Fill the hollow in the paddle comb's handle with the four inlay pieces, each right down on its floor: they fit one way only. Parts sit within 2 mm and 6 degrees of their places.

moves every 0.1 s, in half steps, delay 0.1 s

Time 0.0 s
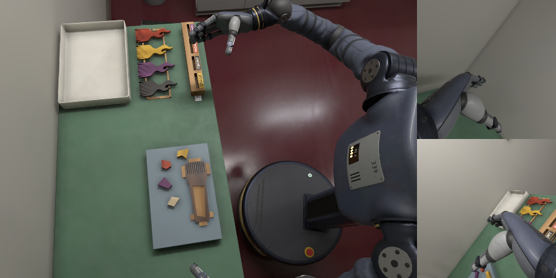C569 R510659378448510415417515553096t515488623i521606624m504606625r487607622l472604602e621696421 L498641225411519541543508590096t515512623i521394624m504394625r487393622l472396602e568709202

hold
Rm500498500
Ri498500500m500481499r500489501l500498501
Ri496500500m500456485r500458494l502476507
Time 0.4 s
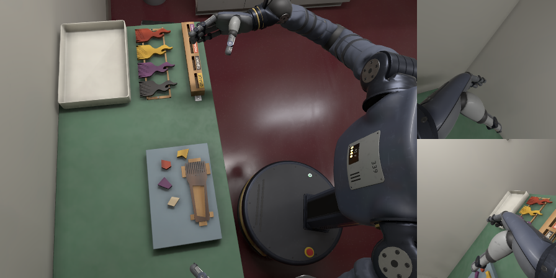C569 R510659378448510415417515553096t515488623i521606624m504605625r487606622l472604602e621696421 L498641225411519541543508590096t515512623i521394624m504394625r487393622l472396602e568709202

Ri495500500m502445462r502437467l506446496
Rm502459456r503449447l507439468
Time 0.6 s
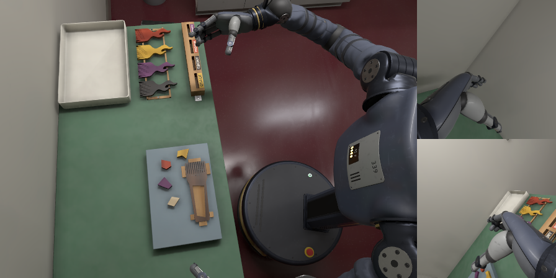C569 R510659378448510415417515553086t515488623i518605624m504572617r487577620l473589608e621696421 L498641225411519541543508590096t515512623i521394624m504394625r487393622l472396602e568709202

Ri498500500m502482469r502477457l505461455
Rl501489465
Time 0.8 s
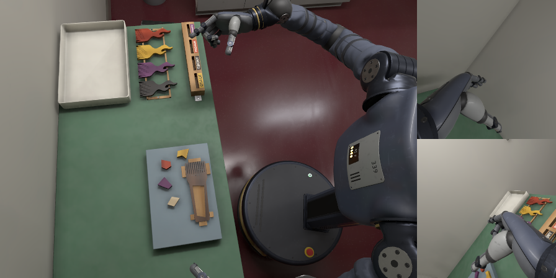C569 R510659378448510415417515553072t515488623i516604624m506545585r490540580l478541587e621696421 L498641225411519541543508590096t515512623i521394624m504394625r487393622l472396602e568709202

Rm500499494r500500496l500500486
Rt500501500i500499500m500500495r500501495l500501494
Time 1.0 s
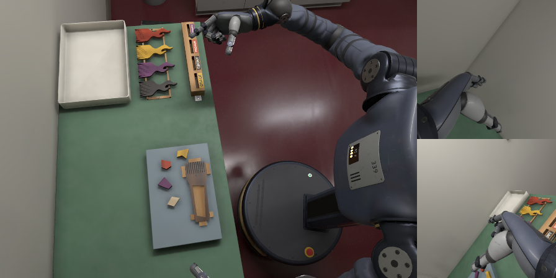C569 R510659378448510415417515553072t515488623i516605624m506543579r490540571l478538564e621696421 L498641225411519541543508590096t515512623i521394624m504394625r487393622l472396602e568709202

Rt500509501i500491501l501501496
Rt500513501i500489501
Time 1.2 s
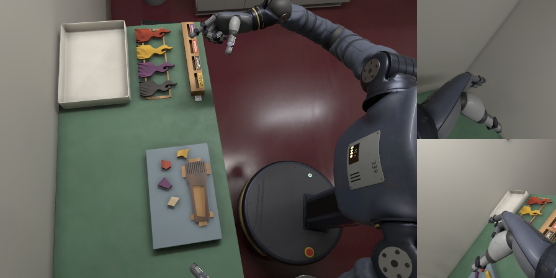C569 R510659378448510415417515553070t515489623i516604624m506543575r490540568l478539561e621696421 L498641225411519541543508590096t515512623i521394624m504394625r487393622l472396602e568709202

Rt500515501i500485501r500500499
Rt500513500i500486500
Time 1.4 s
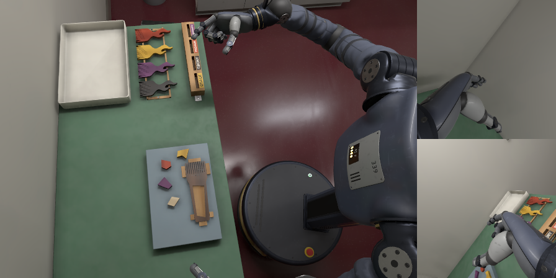C569 R510659378448510415417515553056t515498624i516595625m506544574r490541566l479539560e621696421 L498641225411519541543508590096t515512623i521394624m504394625r487393622l472396602e568709202

Rt500513500i500487500
Rt500503500i500498500
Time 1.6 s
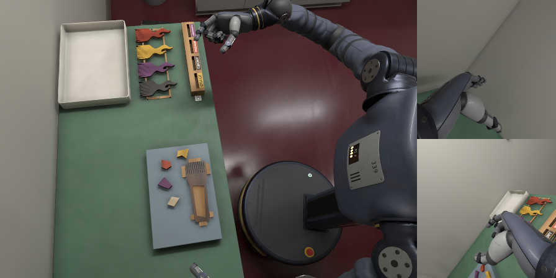C569 R510659378448510415417515553043t515506624i516585625m506544574r490540566l479539560e621696421 L498641225411519541543508590096t515512623i521394624m504394625r487393622l472396602e568709202

Rt500514499i500488499m500500499r500500498l500500499
Rt500504500i500495500m500500501r500499500l500499500
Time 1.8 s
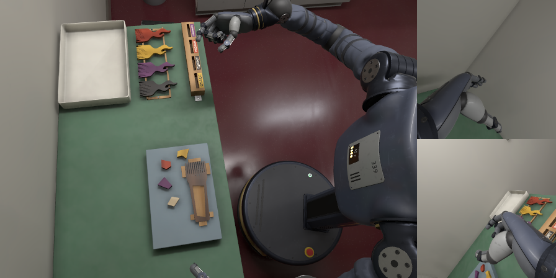C569 R510659378448510415417515553038t515510624i516583625m506544574r490540566l479539560e621696421 L498641225411519541543508590096t515512623i521394624m504394625r487393622l472396602e568709202

R500496494496498501500m500500501
R500488483484494503500t500506500i500493500m501500500r501500500e495504496
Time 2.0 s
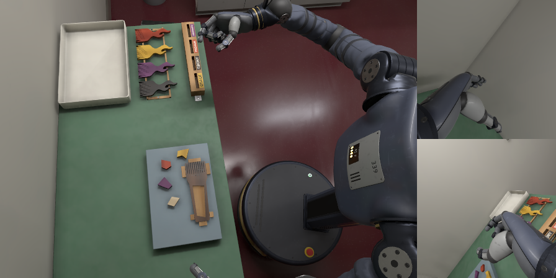C569 R510659378448510415416515553028t515516624i516576625m506543574r490540566l479539559e621696421 L498641225411519541543508590096t515512623i521394624m504394625r487393622l472396602e568709202

R499478472473490505500t501520497i502479496m500500497r500501498l500501498e489508494
R498468463462486506500t499500500i500502500m500500499r500501500l500501500e484512490
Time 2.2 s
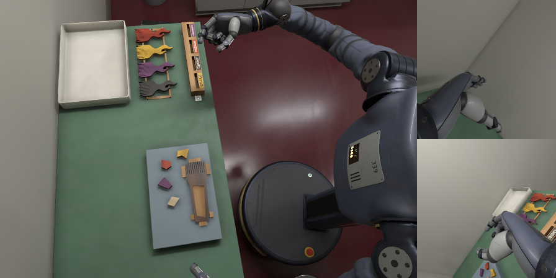C569 R510657376450502413415518549024t515519624i516573625m506544574r490540566l479538559e621696421 L498641225411519541543508590096t515512623i521394624m504394625r487393622l472396602e569709202

R498456457451482507500t500493501i499509501m500500501e479514488
R500446456439480506500e474516485
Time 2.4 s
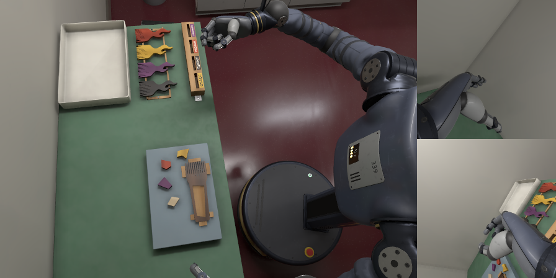C569 R510652371455488411412523541017t515524624i516569624m506543573r490540565l478539559e619697420 L498641226411519541543508590096t515512623i521394624m504394625r487393622l472396602e568709202

R502438456427476504500m500500501e469520481
R501432460417472501500t500499500e464522477
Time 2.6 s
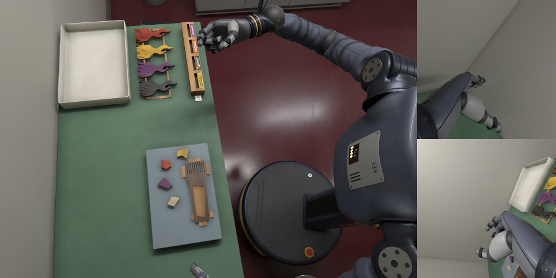C569 R510645367463466414409530528028t515517625i515577625m506543574r490541566l478539559e616699418 L498641225411519541543508590096t515512623i521394624m504394625r487393622l472396602e568709202

R498428470410468499500e458522473
R492430480403466494500e453522469
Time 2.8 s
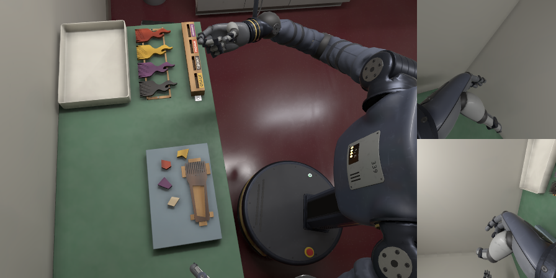C569 R511637363472440425407535507029t515516625i515577625m506543574r490541566l478539559e612701416 L498641226411519541543508590096t515512623i521394624m504394625r487393622l472396602e568709202

R484438490394464487500e448520467
R472452497390460481500e445518464
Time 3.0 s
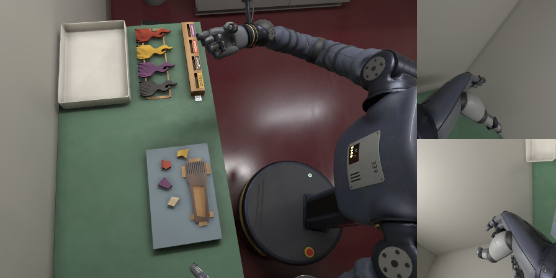C569 R510628362478417449408536481029t515516625i515577625m506543574r490541566l478539559e607703413 L498641225411519541543508590096t515512623i521394624m504394625r487393622l472396602e568709202

R458472498389458473500e440514460
R441496493386454463500e436512457
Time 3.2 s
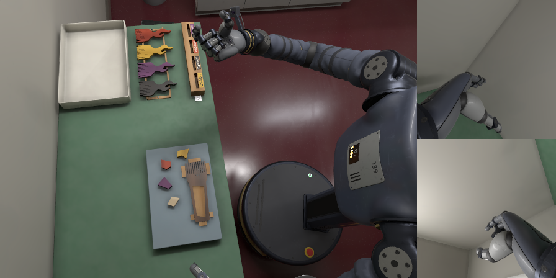C569 R506623364476405481415530456029t515516625i515577625m506543574r490541566l478539559e602705409 L498641225411519541543508590096t515512623i521394624m504394625r487393622l472396602e568709202

R432520477388454455500e434506458
R426544456397456448500e434498458
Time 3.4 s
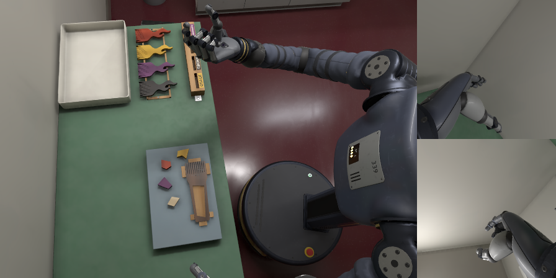C569 R499624364462409517429517431029t515516625i515577625m506543574r490541566l478539559e595706404 L498641226411519541543508590096t515512623i521394624m504394625r487393622l472396602e569709202

R427568430404456440500e436492459
R436584404413456434500e436488457
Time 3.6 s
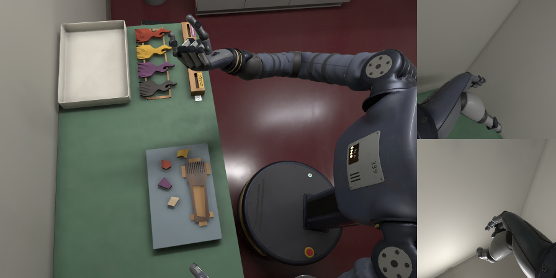C569 R490630359441430539444501417029t515516625i515577625m506543574r490541566l478539559e587707400 L498641225411519541543508590096t515512623i521394624m504394625r487393622l472396602e568709202

R450596379423460429500e436482457
R471604363437462425500e438478458
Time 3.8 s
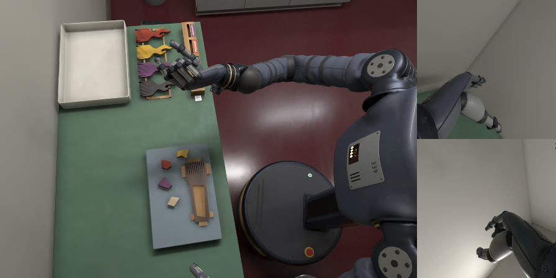C569 R483641348420461546456486411029t515516625i515577625m506543574r490541566l478539559e581706395 L498641226411519541543508590096t515512623i521394624m504394625r487393622l472396602e568709202

R497606355450466424500e444474460
R521606357461470421500e446472460
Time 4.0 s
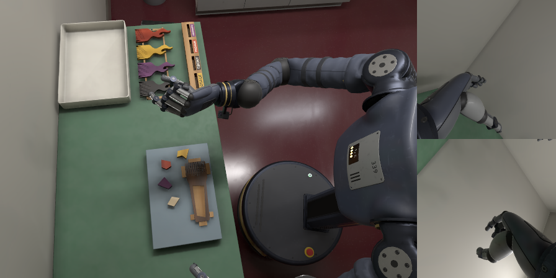C569 R480654332408494539463478410029t515516625i515577625m506543574r490541566l478539559e574704390 L498641225411519541543508590096t515512623i521394624m504394625r487393622l472396602e568709202

R542600366473476425500e450472462
R557594382483480431500e457472464
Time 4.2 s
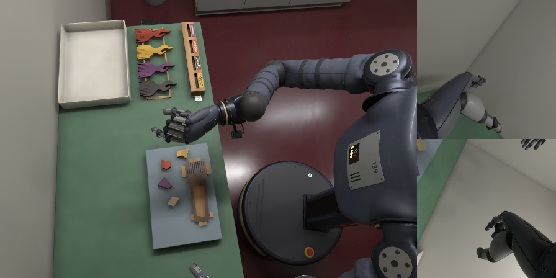C569 R483666317407525528466476409029t515516625i515577625m506543574r490541566l478539559e569701385 L498641225411519541543508590096t515512623i521394624m504394625r487393622l472396602e569709202

R566584400492482436500e462472468
R571574421500486443500e468474470
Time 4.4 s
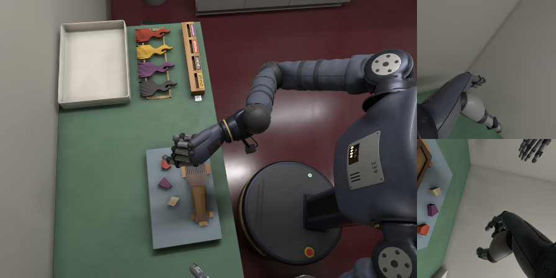C569 R490677304415548521467480408029t515516625i515577625m506543574r490541566l478539559e564698381 L498641225411519541543508590096t515512623i521394624m504394625r487393622l472396602e568709202

R569562439504490451500e471478473
R562550456505492460500e478480478
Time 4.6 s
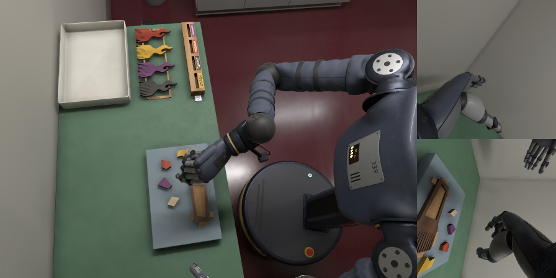C569 R498685296425564518468488406029t515516625i515577625m506543574r490541566l478539559e560696378 L498641225411519541543508590096t515512623i521394624m504394625r487393622l472396602e569709202

R551538469507494468500e483484482
R538526481507496479500e488486485
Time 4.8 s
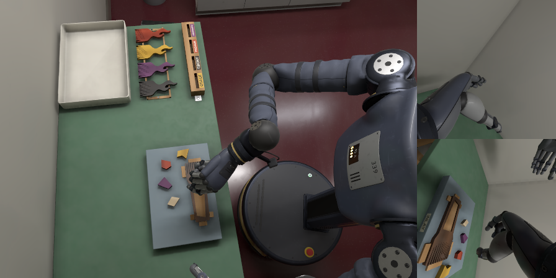C569 R505691292434573517469495405029t515516625i515577625m506543574r490541566l478539559e558694375 L498641225411519541543508590096t515512623i521394624m504394625r487393622l472396602e568709202

R525516489505498487500e492492493
R512508496
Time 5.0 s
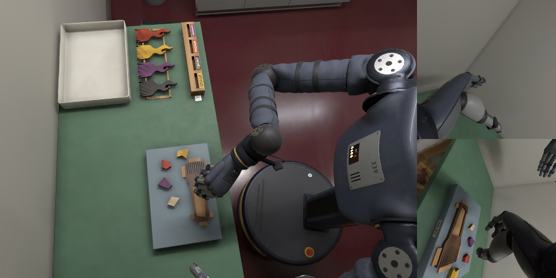C569 R508693290438577519470499405029t515516625i515577625m506543574r490541566l478539559e557692374 L498641225411519541543508590096t515512623i521394624m504394625r487393622l472396602e569709202

R503502499
hold
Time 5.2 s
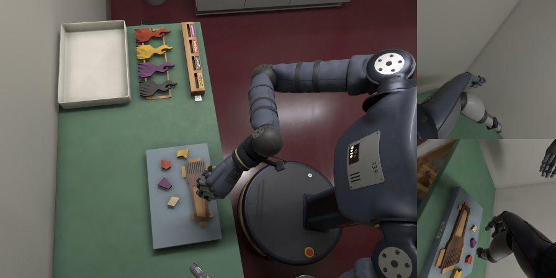C569 R509694290440577519470500405029t515516625i515577625m506543574r490541566l478539559e556692373 L498641225411519541543508590096t515512623i521394624m504394625r487393622l472396602e568709202

hold
B502500502
B511500512
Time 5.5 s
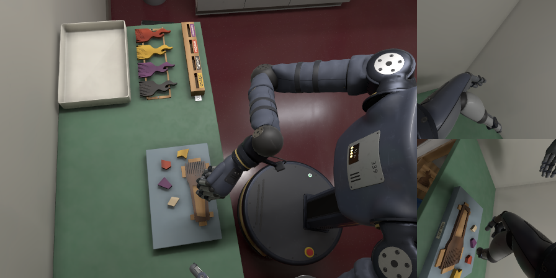C569 R509694290440578519470500405029t515516625i515577625m506543574r490541566l478539559e556692373 L498641225411519541543508590096t515512623i521394624m504394625r487393622l472396602e568709202

B524501529
R494502498501500498500 L494504498 B534501542
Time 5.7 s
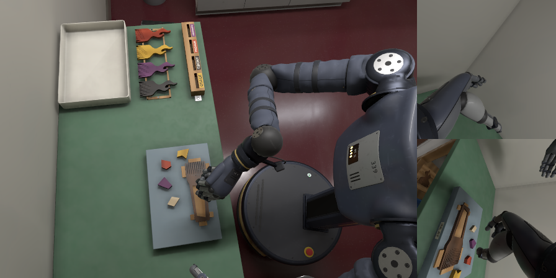C569 R508693289439577518471499404029t515516625i515577625m506543574r490541566l478539559e554692372 L498640224410519540542508590096t515512623i521394624m504394625r487393622l472396602e568709202

L491506495 B535501541
R497502497 B525501528
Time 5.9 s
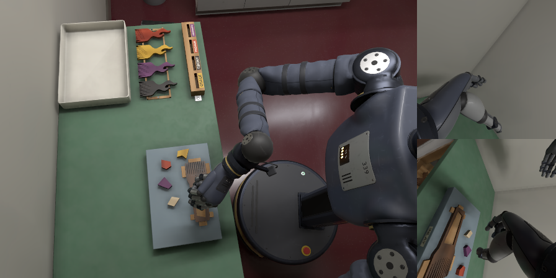C569 R502694282438578514477500403029t515516625i515577625m506543574r490541566l478539559e542692368 L495640217408519534536508593096t515512623i521394624m504394625r487393622l472396602e567709198

hold
R511494506 L513492506
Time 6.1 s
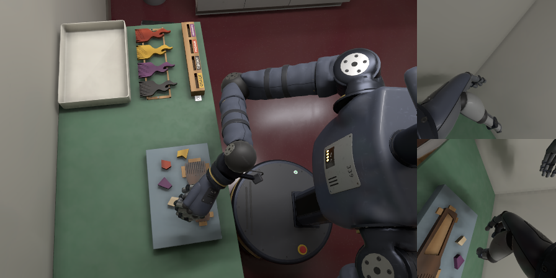C569 R495695275439578512482500402029t515516625i515577625m506543574r490541566l478539559e532692364 L491642210407519530532507594096t515512623i521394624m504394625r487393622l472396602e566709196

hold
hold
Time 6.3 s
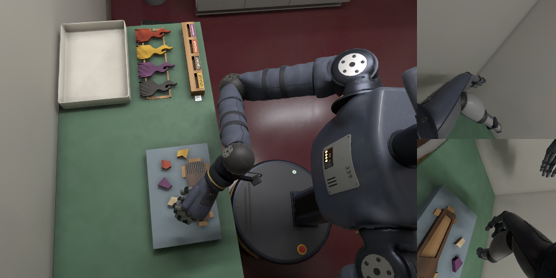C569 R496694275438578511482500402029t515516625i515577625m506543574r490541566l478539559e532692364 L492641210406519530532508595096t515512623i521394624m504394625r487393622l472396602e565709196

hold
hold
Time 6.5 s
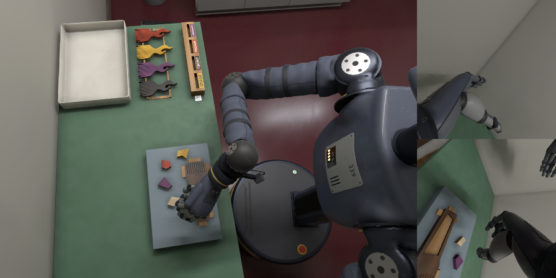C569 R496694276438578511482500402029t515516625i515577625m506543574r490541566l478539559e532692364 L493640211406519530532508594096t515512623i521394624m504394625r487393622l472396602e565709196

hold
hold
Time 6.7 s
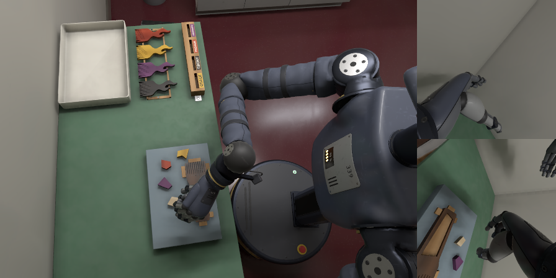C569 R495694276438578512482500402029t515516625i515577625m506543574r490541566l478539559e532692364 L492641210407519530532507594096t515512623i521394624m504394625r487393622l472396602e565709196

hold
hold
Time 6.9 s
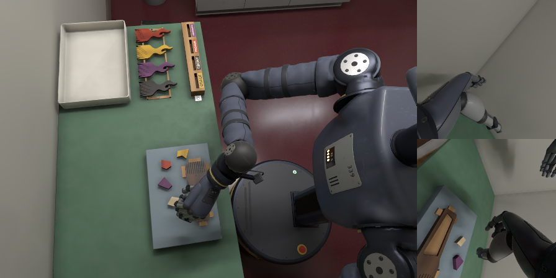C569 R496694276438578511482500402029t515516625i515577625m506543574r490541566l478539559e532692364 L493641210406519530532508594096t515512623i521394624m504394625r487393622l472396602e565709196

R492514504
R488528511499502497500
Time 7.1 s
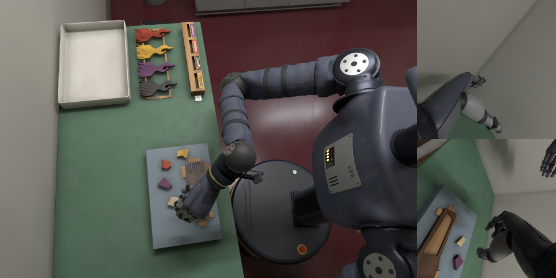C569 R496694276438578511482500402029t515516625i515577625m506543574r490541566l478539559e532692364 L492641210407519530532508594096t515512623i521394624m504394625r487393622l472396602e565709196

R484546516499502496500
R482554515499502496500
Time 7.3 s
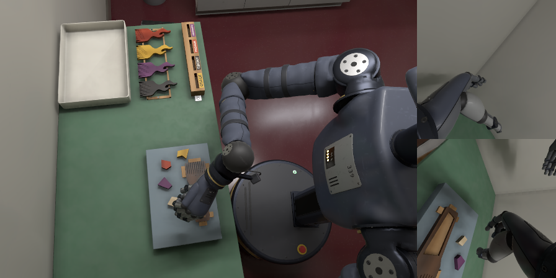C569 R494697277439578512481500402029t515516625i515577625m506543574r490541566l478539559e533693365 L492641210407519530532508594096t515512623i521394624m504394625r487393622l472396602e565709196

R485552512499502497500
R489542507499502497500
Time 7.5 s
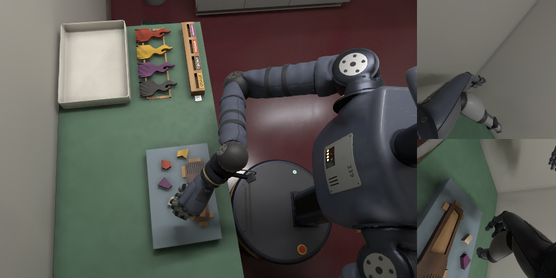C569 R493703278440579512480500402029t515516625i515577625m506543574r490541566l478539559e535695368 L492641210407519530532508594096t515512623i521394624m504394625r487393622l472396602e565709196

R495524502
hold
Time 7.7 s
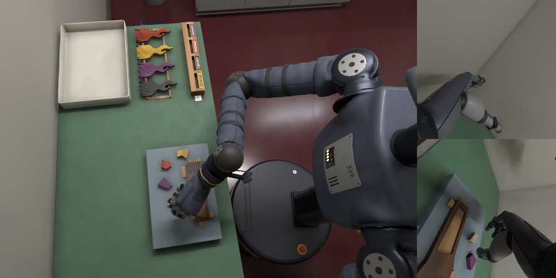C569 R491707279441580512480500402029t515516625i515577625m506543574r490541566l478539559e537697369 L492641210407519530532508594096t515512623i521394624m504394625r487393622l472396602e565709196

hold
hold
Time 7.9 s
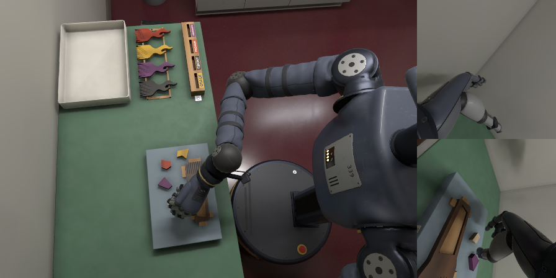C569 R491709279441580512480500402029t515516625i515577625m506543574r490541566l478539559e538698369 L492641210407519530532508594096t515512623i521394624m504394625r487393622l472396602e565709196

R492516499t500506500i500495500
R485530501
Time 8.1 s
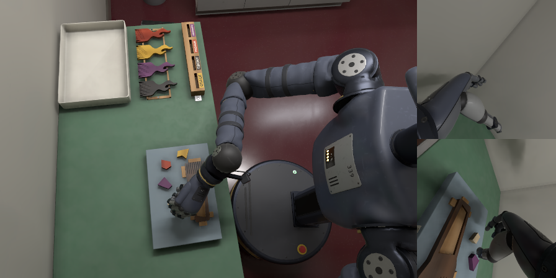C569 R491709279441580512480500402029t515516625i515577625m506543574r490541566l478539559e538698369 L492641210407519530532508594096t515512623i521394624m504394625r487393622l472396602e565709196

R487532502t500506500i500495500
R494524500t500505500i500495500
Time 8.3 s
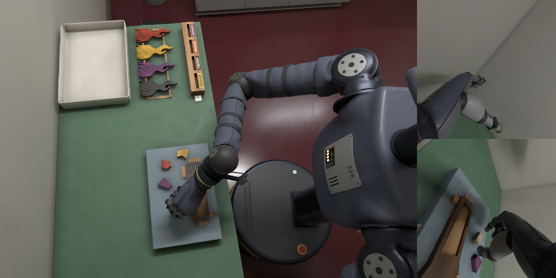C569 R489713279441580512479500402022t515521625i515573625m506543574r490541566l478539559e538699370 L492641210407519530532508594096t515512623i521394624m504394625r487393622l472396602e565709196

R498516499t500505500i500495500
R500508500t500505500i500495500
